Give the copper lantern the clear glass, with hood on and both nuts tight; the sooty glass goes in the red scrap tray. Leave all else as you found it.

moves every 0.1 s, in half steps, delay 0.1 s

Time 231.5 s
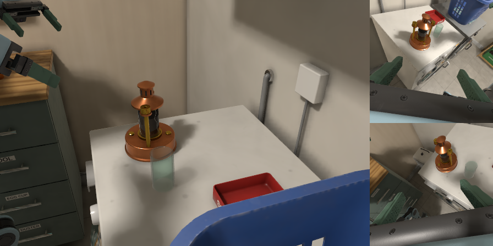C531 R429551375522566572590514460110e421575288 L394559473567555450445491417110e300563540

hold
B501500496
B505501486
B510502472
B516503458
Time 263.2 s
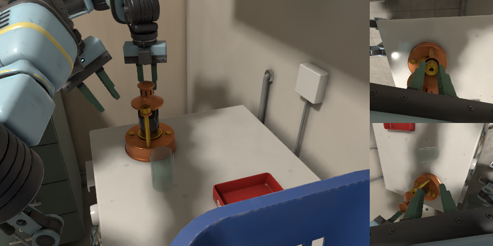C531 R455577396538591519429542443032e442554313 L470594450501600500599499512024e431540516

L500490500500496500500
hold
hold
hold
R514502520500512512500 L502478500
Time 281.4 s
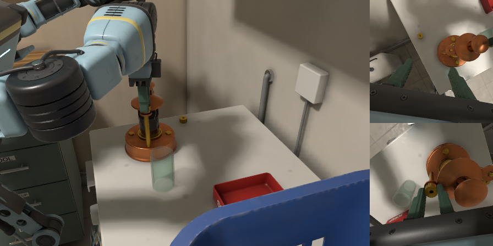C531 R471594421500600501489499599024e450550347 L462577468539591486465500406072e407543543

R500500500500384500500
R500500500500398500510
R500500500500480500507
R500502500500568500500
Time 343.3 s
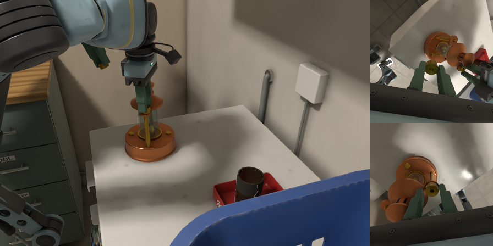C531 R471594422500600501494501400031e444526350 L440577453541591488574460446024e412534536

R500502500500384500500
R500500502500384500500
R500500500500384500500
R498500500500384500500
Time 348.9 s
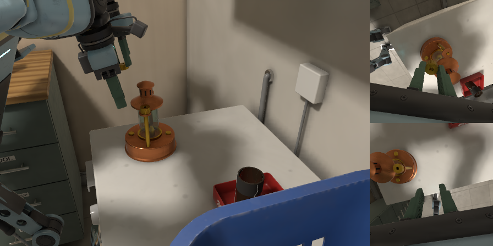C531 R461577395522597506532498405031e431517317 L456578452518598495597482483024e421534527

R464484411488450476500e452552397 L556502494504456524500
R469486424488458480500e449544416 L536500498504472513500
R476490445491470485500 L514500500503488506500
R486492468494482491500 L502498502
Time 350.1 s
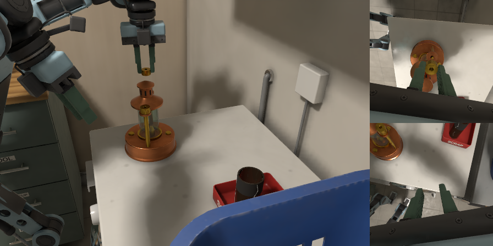C531 R451572372541591511567478429031e416529290 L470583450501600500599499517024e430536516

L500540500
L500532500498500498500
L500522500
L500516500500508500500
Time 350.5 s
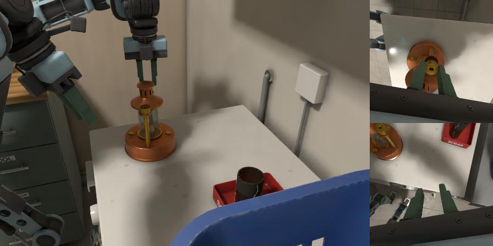C531 R452572372541591511567478429031e416529290 L470592450501600500598499517024e431541516

L500508500502548500500e502502498
L498504500502592500500e502504500
L498502500500612500500
L498502500500618500500
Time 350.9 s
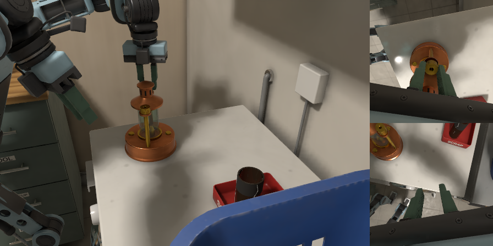C531 R452572372541591511567478429031e416529290 L470594450501600500598499482024e431542517

L498502500500618500500
L498502500500618498500
L498502500500616498500e502508500
L498502500500616500500
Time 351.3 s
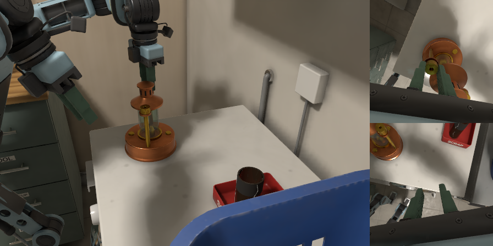C531 R452572372541591511567478429031e416529290 L470594450501600500548499412024e432545517

L498502500500616500500
L498502500500616498500
L498502500500616498500
L498502500500616500500e502504498
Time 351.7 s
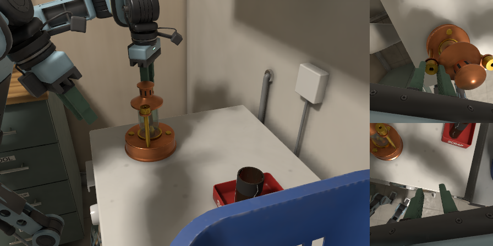C531 R452572372541591511567478429031e416529290 L470594450501600500464500407023e432548517

L498502500502618500500
L498502500502618500500
L498502500500618500500
L498502500500616498500
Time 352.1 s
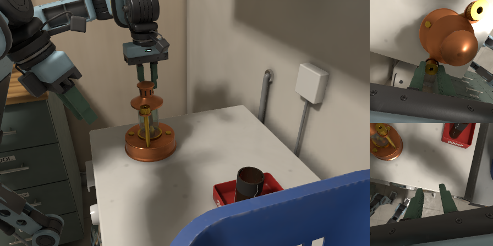C531 R452572372541591511567478429031e416528290 L470594450501600500405501469023e432549517

L498502500500616498500
L498500500500618498500e502502498
L498500500500616500500
L498500500500618498500
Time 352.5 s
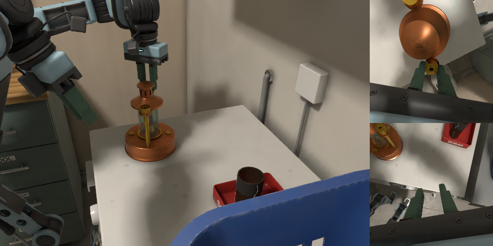C531 R452572372541591511567478429031e416528290 L470594450501600499415501553023e433551517

L498500500500618498500
L498500500500616500500
L498500500500616500500
L498500500500616498500e502502498
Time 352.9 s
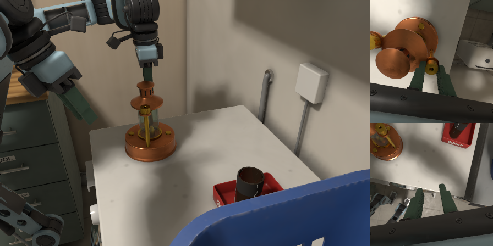C531 R452572372541591511567478429031e416528290 L470594450501600500487501599023e433553516

L498500500500616498500
L498500500500608500500
L498500500502568500500
L498500500502526500500
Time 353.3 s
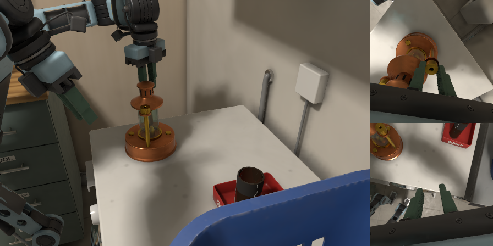C531 R452572372541591511567478429031e416529290 L470594450501600499566500575023e433554516

hold
hold
L498500500500450500510
L498500500500400500508e498490502
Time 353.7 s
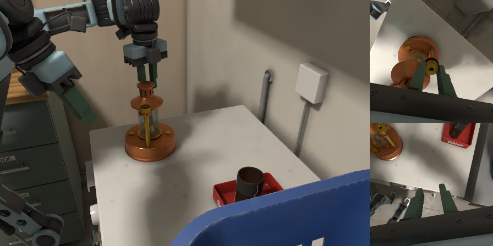C531 R452572372541591511567478429031e416529290 L470594450501600500575500567023e433555516

L498500500500382502500
L500500500500382502500
L502500500500384500500
L502500500500384500500
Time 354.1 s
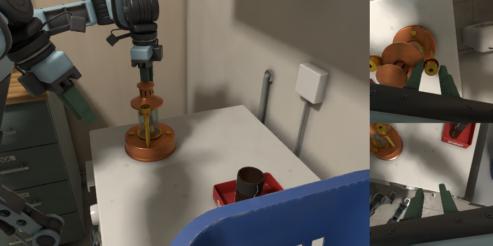C531 R452572372541591511567478429031e416529290 L470594450501600500503500600031e433553516

L500498500500384500500e500488498
L500500500500384502500
L500500500498384500500
L500500500498384500500
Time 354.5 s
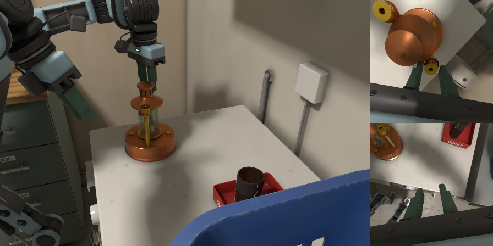C531 R452572372541591511567478429031e416529290 L470594450501600500425501566031e433552516

L500500500500384500500e498486500
L500500500500384502500
L500500500500384502500
L500500500500384500500
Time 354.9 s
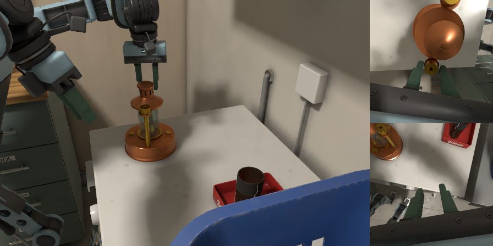C531 R452572372541591511567478429031e416529290 L470594450501600500401501485031e432550517

L500500500500384500500
L500500500500382500500e496488503
L500500500500382500500
L500500500500384500500
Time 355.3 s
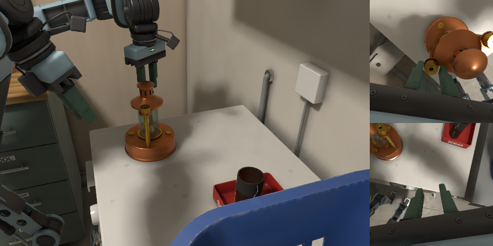C531 R452572372541591511567478429031e416529290 L470594450501600500449500414031e432548517

L500500500498384502500e498490500
L500498500498384502500
L500500500500384500500
L500502500500384500500e498484498
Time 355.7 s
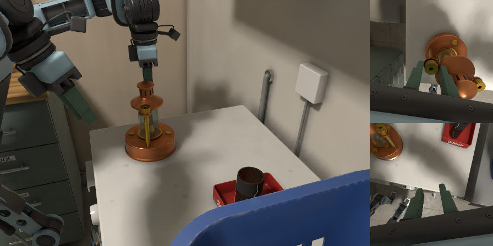C531 R452572372541591511567478429031e416529290 L470594450501600499533499406031e432546517

L500500500500384502500
L500498500500384502500
L500500500500382500500
L500500500500398500481
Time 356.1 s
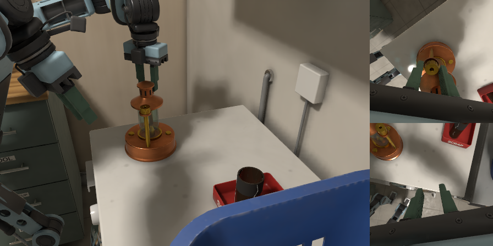C531 R452572372541591511567478429031e416529290 L470594450501600500594499465031e431543517

L498500500500482500500
L498500500500570500500e500506502
L498500500500610500500
L498500500500618500500
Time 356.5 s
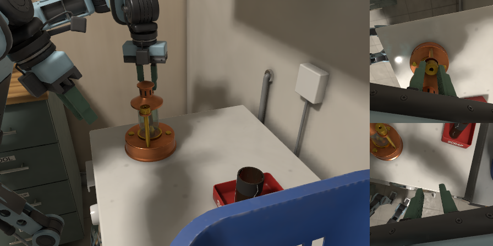C531 R452572372541591511567478429031e416529290 L470594450501600500598499482024e431543517

L498500500500618500500
L498500500500616500500e502508500
L498500500500616498500
L498500500500618498500
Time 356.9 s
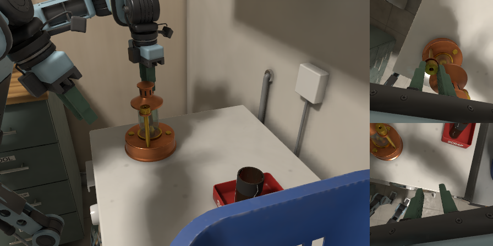C531 R452572372541591511567478429031e416529290 L470594450501600500549499413024e432545517

L498500500500618498500
L498500500500618500500
L498500500500618500500e502502498
L498500500500616498500
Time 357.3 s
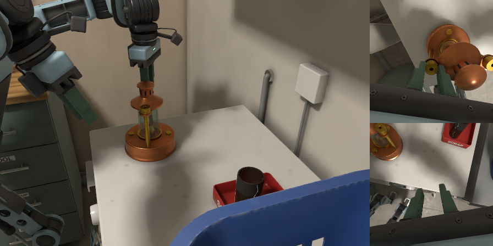C531 R452572372541591511567478429031e416529290 L470594450501600500464500407024e432548517

L498500500500616498500
L498500500502618500500
L498500500502616500500
L498498500500616498500
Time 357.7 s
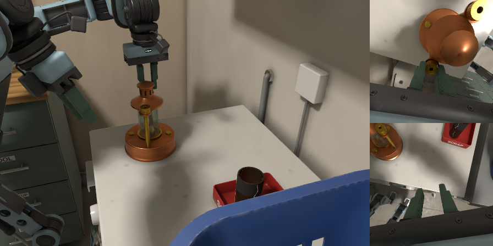C531 R452572372541591511567478429031e416529290 L470594450501600500405501469023e432550517

L498498500500616498500
L498498500500616498500e500500500
L498498500500618498500
L498498500500618498500
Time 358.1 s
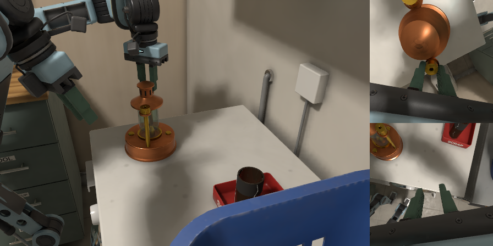C531 R452572372541591511567478429031e416529290 L470594450501600500415501553023e433551517

L498498500500616498500
L498498500500616500500
L498498500500618500500
L498498500500618500500e500502500
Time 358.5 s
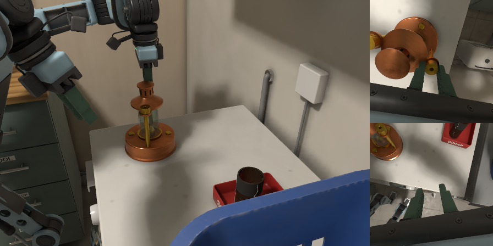C531 R452572372541591511567478429031e416529290 L470594450501600500487500599023e433553516

L498498500500616500500
L498498500500600500510
L498498500500518500507
L500498500500432500500
